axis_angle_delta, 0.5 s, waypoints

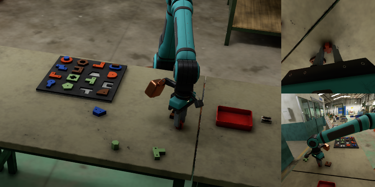R 872 50 30, -1 0 -100, 81 -58 0, 27. Camera 2238 -70 1040, -84 -2 -55, -7 100 6

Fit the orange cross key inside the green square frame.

position: -0.2 -0.4 1.8; gripper: 0.1
